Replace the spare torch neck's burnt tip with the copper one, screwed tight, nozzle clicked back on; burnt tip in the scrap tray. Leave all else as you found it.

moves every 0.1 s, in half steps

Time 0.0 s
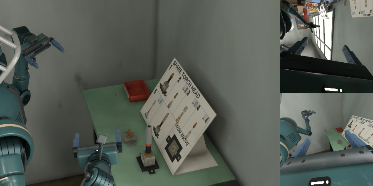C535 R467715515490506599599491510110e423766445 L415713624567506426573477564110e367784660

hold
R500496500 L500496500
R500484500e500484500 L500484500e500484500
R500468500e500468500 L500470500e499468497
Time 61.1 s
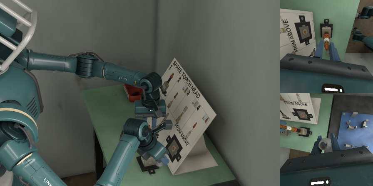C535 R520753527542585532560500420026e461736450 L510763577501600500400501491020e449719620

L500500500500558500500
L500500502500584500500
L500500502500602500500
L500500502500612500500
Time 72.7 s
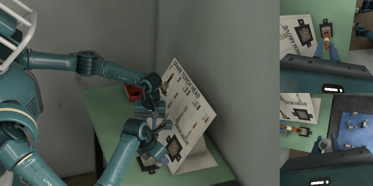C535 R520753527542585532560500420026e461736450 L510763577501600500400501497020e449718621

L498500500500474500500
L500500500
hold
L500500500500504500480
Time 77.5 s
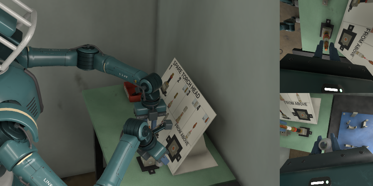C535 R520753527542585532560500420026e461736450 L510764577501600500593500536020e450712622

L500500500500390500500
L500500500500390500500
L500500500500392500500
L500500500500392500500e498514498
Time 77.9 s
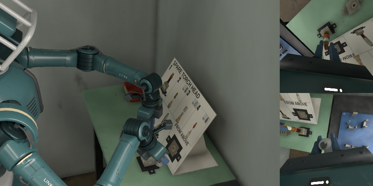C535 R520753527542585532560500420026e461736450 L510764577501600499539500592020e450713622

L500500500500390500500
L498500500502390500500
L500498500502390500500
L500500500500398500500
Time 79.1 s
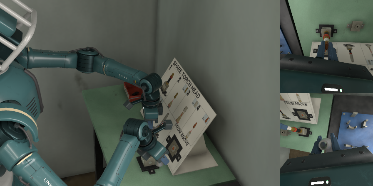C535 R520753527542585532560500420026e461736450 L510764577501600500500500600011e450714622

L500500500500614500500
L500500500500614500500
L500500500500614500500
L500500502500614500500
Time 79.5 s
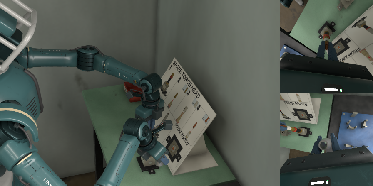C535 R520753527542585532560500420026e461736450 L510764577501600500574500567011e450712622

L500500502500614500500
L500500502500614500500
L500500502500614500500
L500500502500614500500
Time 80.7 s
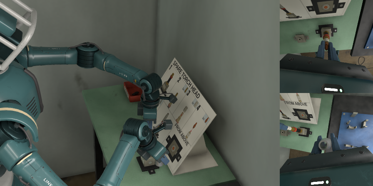C535 R520753527542585532560500420026e461736450 L510764577501600500494500400012e450709623

L500500502500538500500
hold
hold
hold
L500500500500502500520
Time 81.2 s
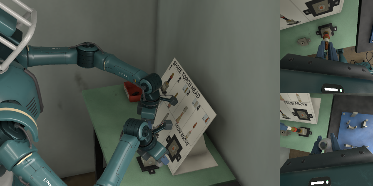C535 R520753527542585532560500420026e461736450 L510764577501600499483500401012e450709623

hold
hold
hold
hold
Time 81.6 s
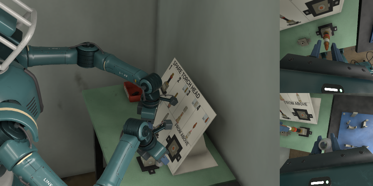C535 R520753527542585532560500420026e461736450 L510764577501600500482500402032e450709623

hold
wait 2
R498498514500498500500 L500490500500496500500
R494494538500496500500 L500472500500490500500
R490488565500492500500 L497452506500482498500
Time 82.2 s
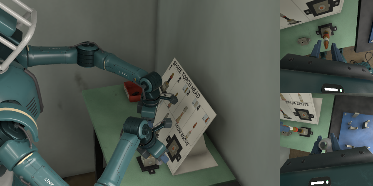C535 R520753530542585532561500421026e463736453 L510761577501600500485500401032e450708623

R486484589500488500500 L496436516501476496500
R484482601500488500500 L488444539501474492500
R484482605500488500500 L480468566500472484500
R484482605500486500500 L470490587499472478500
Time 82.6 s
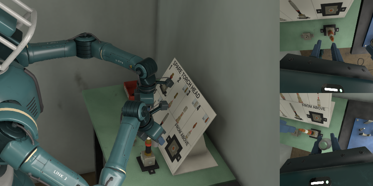C535 R517749550539585536568500426026e470736468 L508751584508600501504500400032e447703633

R484482605500486500500 L470496592498474475500
R484484603500488498500 L470498592495474477500
R484490601500488498500 L470498590495474477500
R486510581500490500500 L468498592495474477500
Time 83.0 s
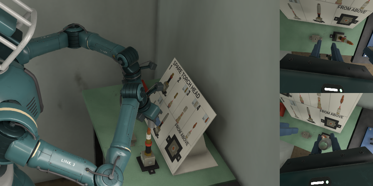C535 R514747572535585539575500433026e475733486 L501750604526597501523495403032e433705654

R490538551502492500500 L470496590493476477500
R495560521 L470496590493476477500
R497564506 L470494590492476474500
R500552500 L471494581493478479500
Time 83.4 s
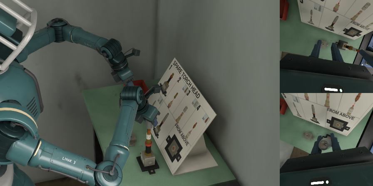C535 R513757579534585541577500436026e473738490 L495749623543590503538485409032e413706669

R500536500 L478496563495484483500
R500520498 L488498539496490489500
L495500517
L499500504
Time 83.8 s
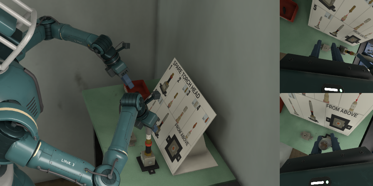C535 R513762579534585541577500436026e472740489 L491748633550587503544478413032e403707674

hold
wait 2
R500502500
R500508500
R500512500
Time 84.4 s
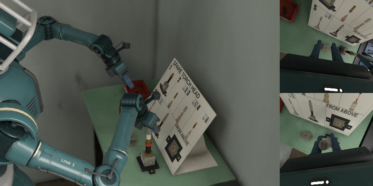C535 R513763579534585541577500436026e472740489 L492748633550587504544478413032e403707674

R500512500e494512501
hold
R500502500
hold
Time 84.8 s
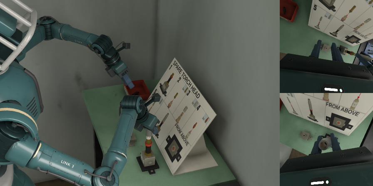C535 R513765579534585541577500436026e471742489 L492748633550587504544478413032e403707674

hold
R500510500
R500522500
R500530498
R500528498
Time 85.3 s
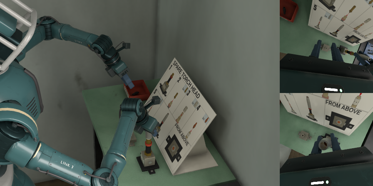C535 R513769579534585541577500436026e470743489 L492748633550587504544478413032e403707674

R498526500
R498522500
R500520500
R500524500
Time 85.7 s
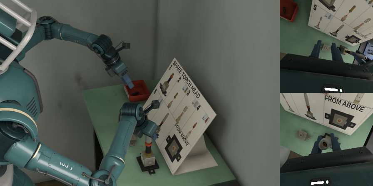C535 R513773579534585541577500436026e469745488 L491748633550587504544478413032e403707674

R500522500
R500526500
hold
hold
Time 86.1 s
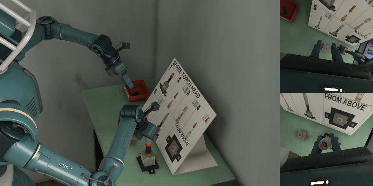C535 R513774579535584541577500436026e468745488 L491748633550587504544478413032e403707674

R500510500
R500504500
R500498500
R500494500
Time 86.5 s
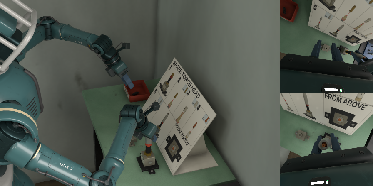C535 R513774579534585541577500436026e469745488 L492748633550587504544478413032e403707674

hold
R500492500
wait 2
R500496500500500500524
R500498500
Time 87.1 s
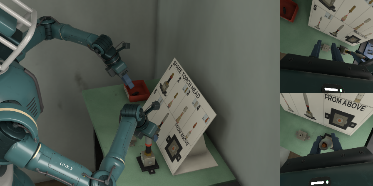C535 R513773579534585541577500436036e469745488 L492748633550587504544478413032e403707674

hold
hold
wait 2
R500502500
hold
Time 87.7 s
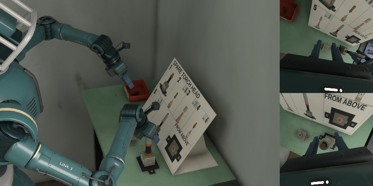C535 R513774579534585541577500436050e469745488 L492748633550587504544478413032e403707674

hold
hold
R491484493
R485464481
R480446471
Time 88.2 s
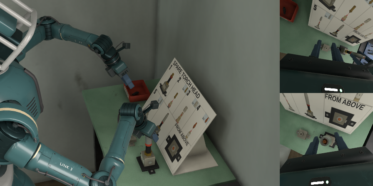C535 R511771577534585541577500436050e469744487 L492748633550587504544478413032e403707674

R475440464
R473442451
R473448439
R475460427
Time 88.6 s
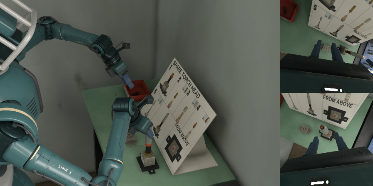C535 R506760569534585541577500436050e470741478 L492748633550587504544478413032e403707674

R477470424
R482480434
R487486451
R492494474
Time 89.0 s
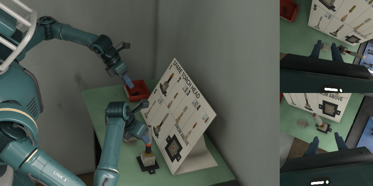C535 R502754555534585541577500436050e468739466 L492748633550587504544478413032e403707674

R497498491
hold
hold
hold
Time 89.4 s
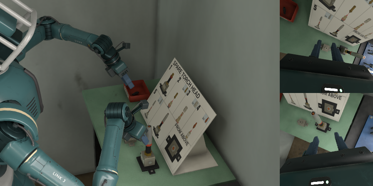C535 R501753553534585541577500436050e467739465 L492748633550587504544478413032e403707674

hold
hold
hold
hold
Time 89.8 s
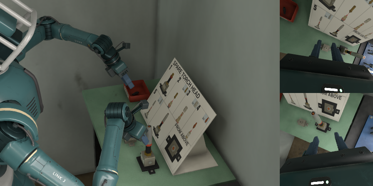C535 R501753553534585541577500436050e467739465 L492748633550587504544478413032e403707674

done
